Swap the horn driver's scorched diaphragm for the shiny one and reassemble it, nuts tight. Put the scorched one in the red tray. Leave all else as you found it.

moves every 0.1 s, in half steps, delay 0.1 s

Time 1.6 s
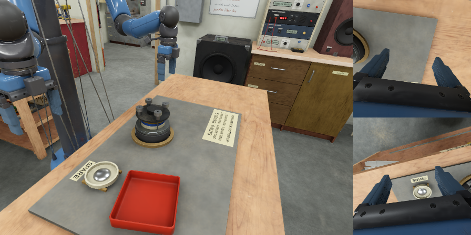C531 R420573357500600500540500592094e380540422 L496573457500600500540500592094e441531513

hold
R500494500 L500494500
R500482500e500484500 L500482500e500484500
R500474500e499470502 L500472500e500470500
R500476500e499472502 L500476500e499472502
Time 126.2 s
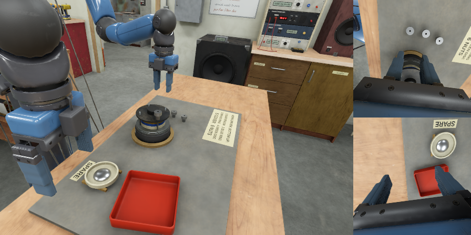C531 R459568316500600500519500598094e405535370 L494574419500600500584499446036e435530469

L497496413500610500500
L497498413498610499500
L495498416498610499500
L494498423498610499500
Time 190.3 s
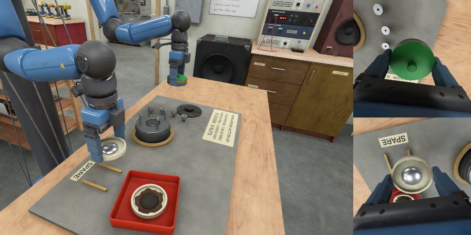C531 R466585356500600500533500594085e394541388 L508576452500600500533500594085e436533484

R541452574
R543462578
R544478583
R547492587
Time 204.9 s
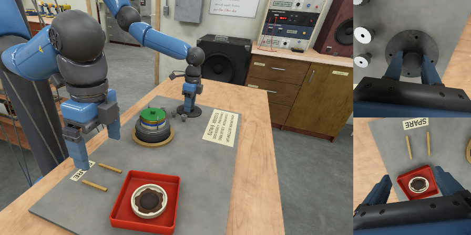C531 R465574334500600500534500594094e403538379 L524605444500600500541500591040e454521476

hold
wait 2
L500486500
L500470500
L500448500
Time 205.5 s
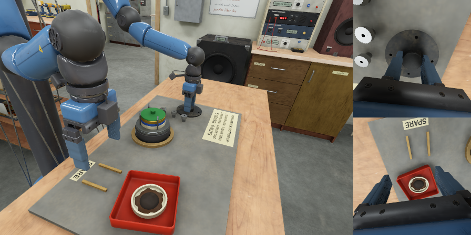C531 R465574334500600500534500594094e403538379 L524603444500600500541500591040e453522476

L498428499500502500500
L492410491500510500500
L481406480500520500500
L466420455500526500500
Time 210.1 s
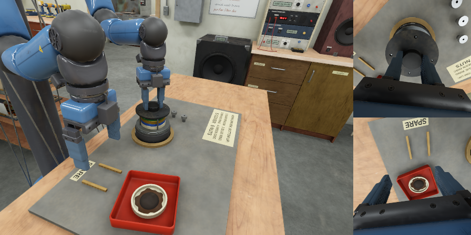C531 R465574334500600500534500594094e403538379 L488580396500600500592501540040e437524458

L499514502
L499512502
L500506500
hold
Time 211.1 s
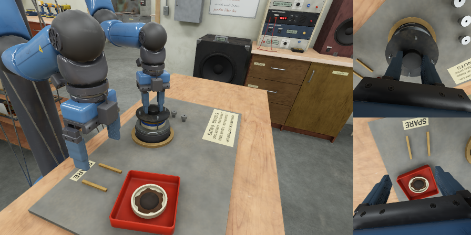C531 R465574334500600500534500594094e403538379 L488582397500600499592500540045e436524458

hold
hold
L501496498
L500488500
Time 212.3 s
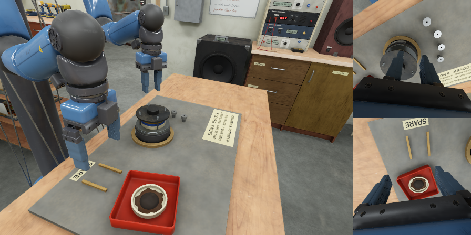C531 R465574334500600500534500594094e403538379 L484572420500600499579500561037e428534474

L486540580502474501500
L491560555502472501500
L494574531502472501500
L496572514500474500500
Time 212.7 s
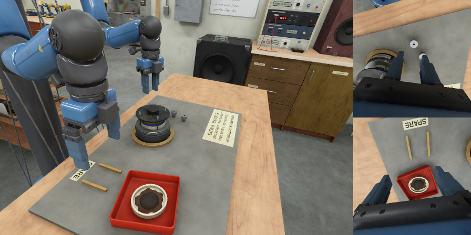C531 R465574334500600500534500594094e403538379 L481585433499600500565501576037e421538484

L500562504500474500500
L500544500500478500500
L500524500501484498500
L500510500501490498500
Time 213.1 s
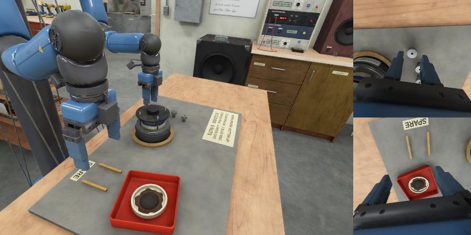C531 R465574334500600500534500594094e403538379 L481595433500600500551500586037e420538484

hold
hold
L498506499
L498516499
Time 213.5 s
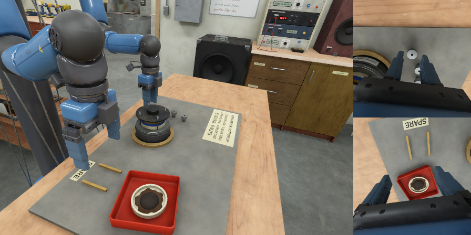C531 R465574334500600500534500594094e403538379 L481596433500600500550500587037e420538484

L499524502
L499526502
L500522500
L500516500
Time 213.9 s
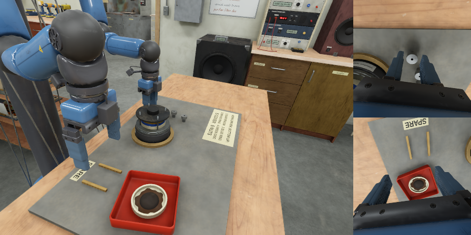C531 R465574334500600500534500594094e403538379 L481602433500600500550500587037e420538484

hold
hold
L498500499500500500463
hold
hold
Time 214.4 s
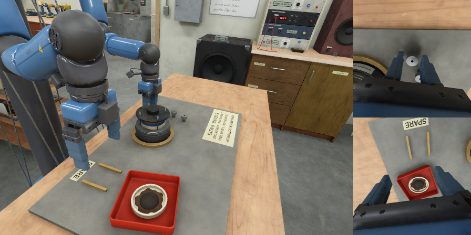C531 R465574334500600500534500594094e403538379 L481603433500600500550500587037e420538484

hold
hold
hold
hold
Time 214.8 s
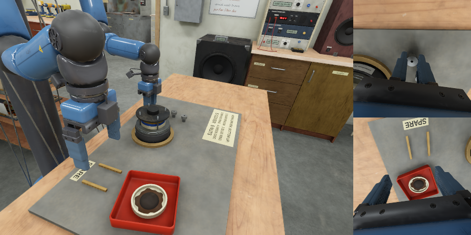C531 R465574334500600500534500594094e403538379 L481603433500600500550500587023e420538484

hold
L500486500
L500470500
L499450502500494500500
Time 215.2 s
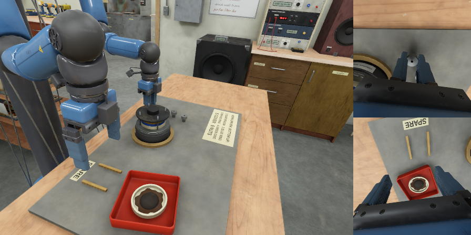C531 R465574334500600500534500594094e403538379 L481599433500600500550500587023e420538484

L500432500500484500500
L501418494500450500500
L504414484499414502500
L510424462499398502500
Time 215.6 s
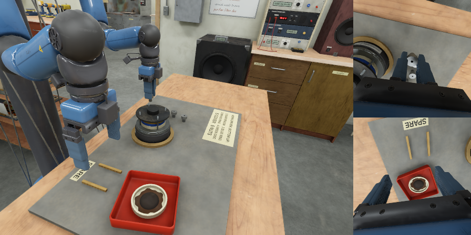C531 R465574334500600500534500594094e403538379 L481582432500600499514500599023e421538483

L516438440500392500500
L518460425502392501500
L521480415499394502500
L521492411498392499500
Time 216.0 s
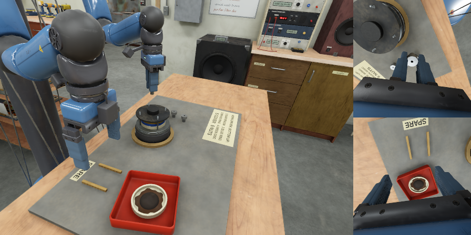C531 R465574334500600500534500594094e403538379 L485573416500600500437500577023e431532471

L521498411498390499500
L521500411498390499500
L521500411498390499500
L519500419498392499500
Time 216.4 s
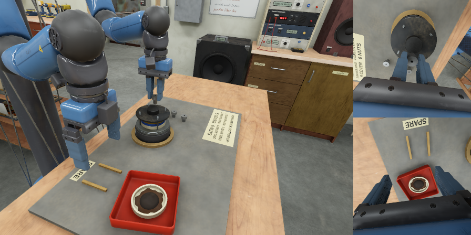C531 R465574334500600500534500594094e403538379 L490573396500600500400500504023e439522456

R500500500 L518500432498400499500
L512508459498434499500
L504514484500472500500
L499512497500492500500
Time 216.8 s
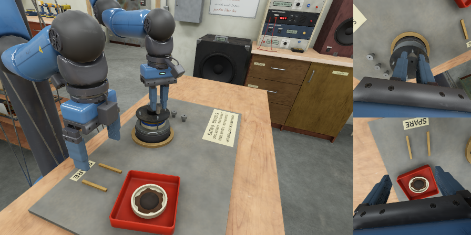C531 R465574334500600500534500594094e403538379 L493574386500600500411500455023e443514448

L499504502498498499500
hold
hold
hold
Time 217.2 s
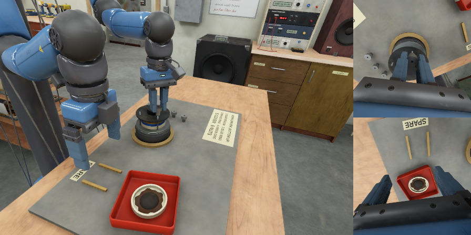C531 R465574334500600500534500594094e403538379 L493575386500600500411500454023e443514448

L500504500
L500508500
L500508500
L500506500500498500500
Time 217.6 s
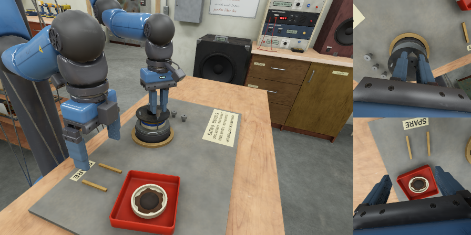C531 R465574334500600500534500594094e403538379 L493576386500600500411500454023e443514448

L500504500
hold
hold
hold
L500506500
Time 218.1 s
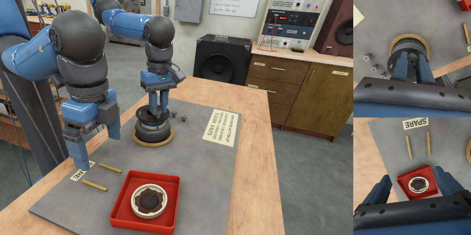C531 R465574334500600500534500594094e403538379 L493577386500600500412500453023e443514448

L500510500500508500500
L500506500500550500500
L500502500499594502500
L500502500500612500500
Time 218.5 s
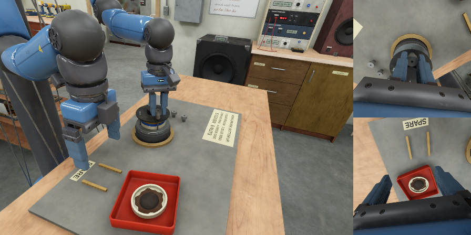C531 R465574334500600500534500594094e403538379 L493578386500600500401500489023e443513448

L500502500500616500500
L502502501500616500500
L502502501500616500500
L502502501500616500500
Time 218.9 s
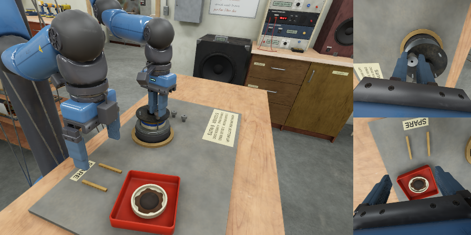C531 R465574334500600500534500594094e403538379 L493578386500600500437500578023e443514448

L502502501500616500500
L502502501500616500500
L503502499500616500500
L503500499500616500500
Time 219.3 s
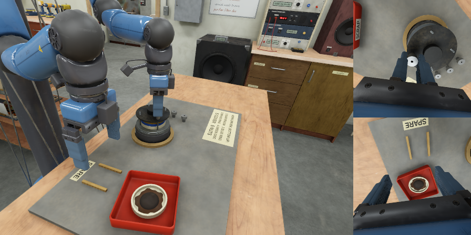C531 R465574334500600500534500594094e403538379 L492578386500600500511500599023e443514448

L503500499500614500500
L503500499500614500500
L503500499500616500500
L501500498498616499500
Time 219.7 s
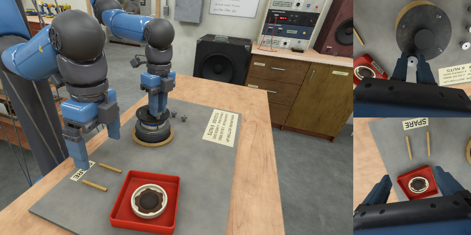C531 R465574334500600500533500594094e403538379 L493578386500600500584500555023e443514448

L501500498498616499500
L501500498500616500500
L501500498500616500500
L499500497498616499500
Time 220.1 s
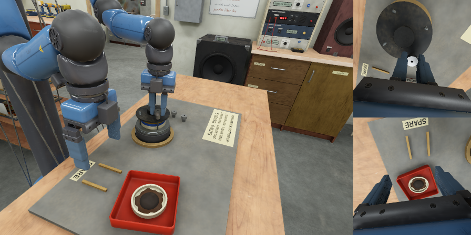C531 R465574334500600500534500594094e403538379 L493578386500600500595500469023e443514448

L499500497498616499500
L498500499500616500500
L498500499500608500510
L498500499499566502507
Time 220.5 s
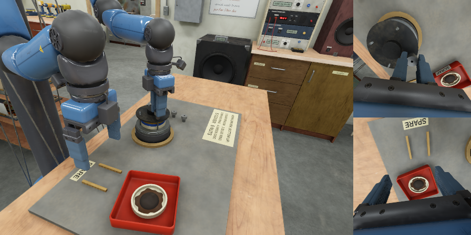C531 R465574334500600500534500594094e403538379 L493578386500600500538500408023e443514448

L498500499499522502500
hold
hold
hold
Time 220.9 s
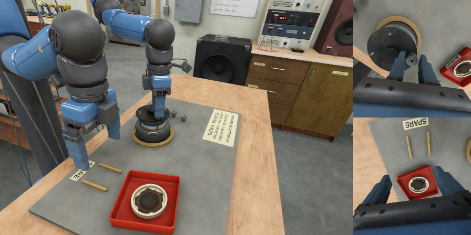C531 R465574334500600500534500594094e403538379 L493578386499600500529500404030e443513448

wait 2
L499498502499452497500
L499498502499402497500
L498500499500386500500
L500500500499384502500
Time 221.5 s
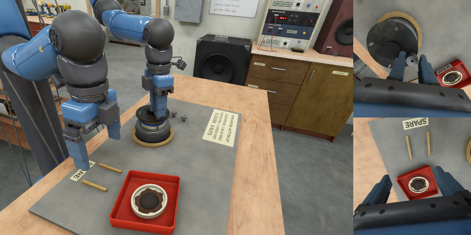C531 R465574334500600500534500594094e403538379 L493578386501600500570499428030e443514448

L500500500500384500500
L499500502502384501500
L500498500499384502500
L500498500500386500500
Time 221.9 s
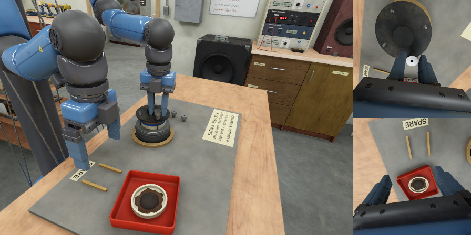C531 R465574334500600500534500594094e403538379 L493578386500600500600500510030e443514448

L499500502500386500500
L500500500500384500500
L500500500500384500500
L500498500500384500500
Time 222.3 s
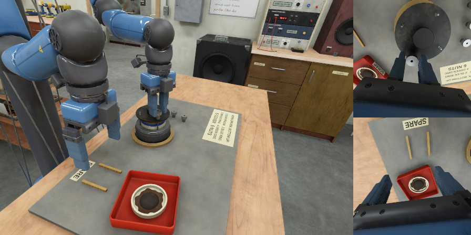C531 R465574334500600500534500594094e403538379 L493578386500600500555500583030e443514448

L499500502500384500500
L500500500500384500500
L500500500500384500500
L498498499500384500500
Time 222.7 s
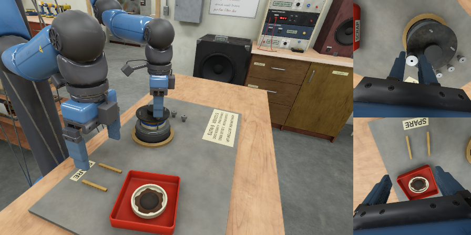C531 R465574334500600500534500594094e403538379 L493578386500600500469500595030e443514448

L498498499500384500500
L500498500498384499500
L499500502498384499500
L499500502500386500500
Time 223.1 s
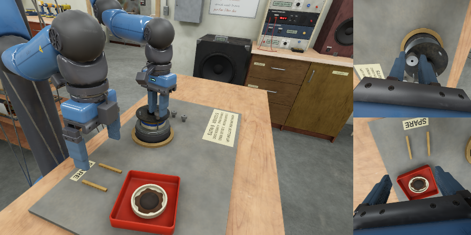C531 R465574334500600500534500594094e403538379 L493578386500600500407500536030e443514448

L500500500500386500500
L500500500500392500470
L500500500500432500500
hold
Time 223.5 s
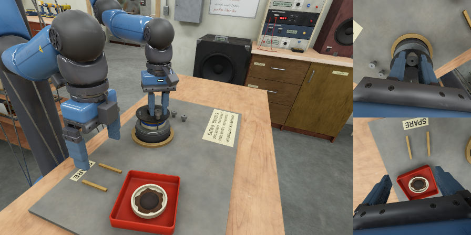C531 R465574334500600500534500594094e403538379 L493578386500600500410500457028e443514448

hold
L500498500500508500500
L500498500500550500500
L500498500500594500500
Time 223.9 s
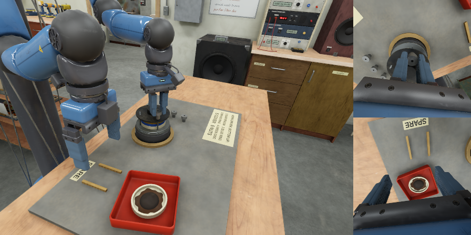C531 R465574334500600500534500594094e403538379 L493578386500600500408500460022e443514448

L500498500500612500500
L500498500500614500500
L500498500500616500500
L500498500500616500500
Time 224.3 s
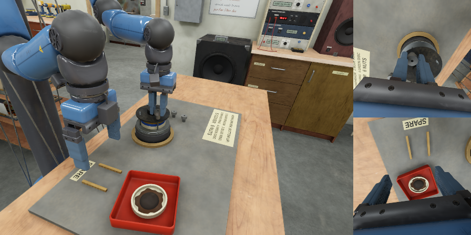C531 R465574334500600500534500594094e403538379 L493578386500600500410500543022e443514448

L500498500500616500500
L500498500500616500500
L500498500500616500500
L499498502500616500500
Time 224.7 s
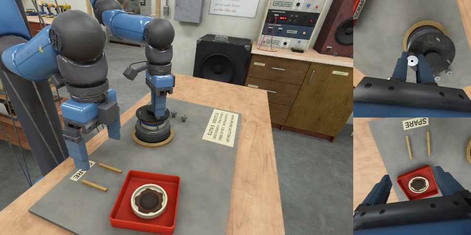C531 R465574334500600500534500594094e403538379 L493578386500600500477500597022e443514448

L499498502500616500500
L499498502500616500500
L499498502500616500500
L499498502500616500500
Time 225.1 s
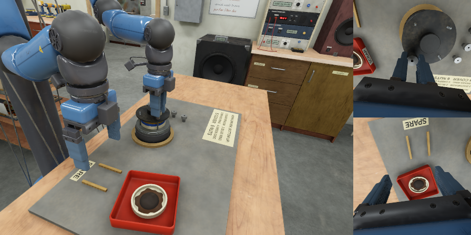C531 R465574334500600500534500594094e403538379 L493578386500600500561500579022e443514448

L499498502500616500500
L499498502500616500500
L499498502500616500500
L499498502500616500500
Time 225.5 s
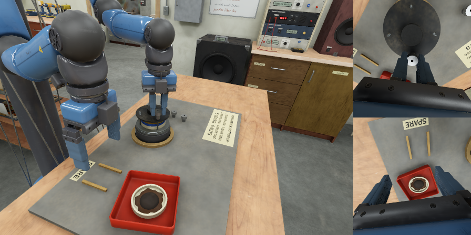C531 R465574334500600500534500594094e403538379 L493578386500600500600500502022e443514448

L499498502498614499500
L499498502498614499500
L500498500498616499500
L500498500498608499510
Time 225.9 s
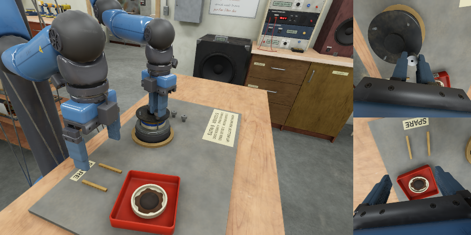C531 R465574334500600500534500594094e403538379 L493579386500600500564501424022e443514448

L500498500498566499508
L500498500498524499500
hold
hold
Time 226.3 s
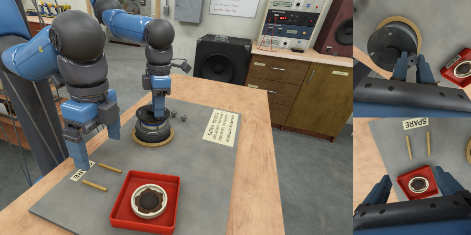C531 R465574334500600500533500594094e403538379 L493578386500600500528500404032e443514448

L499500502
hold
hold
hold
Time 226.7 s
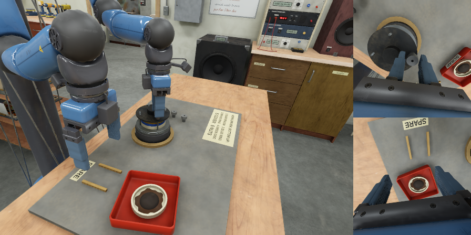C531 R465574334500600500534500594094e403538379 L493578386500600500528500404030e443514448

L500500500
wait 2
L500500500500450500500
L500500500500400500500
L500498500500386500500
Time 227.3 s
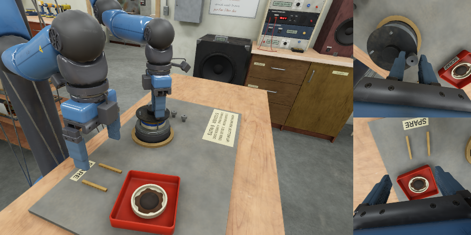C531 R465574334500600500534500594094e403538379 L493579386500600500553500415030e443514448

L500498500500384500500
L499500502500384500500
L499500502500384500500
L500500500499384502500
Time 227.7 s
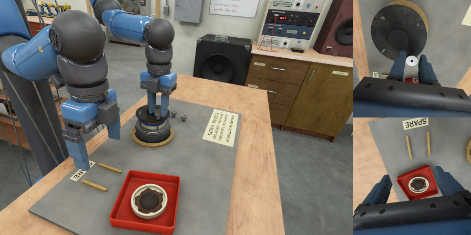C531 R465574334500600500534500594094e403538379 L493578386500600500599500487030e443514448

L500500500499384502500
L500498500500384500500
L498498499500384500500
L498500499500384500500
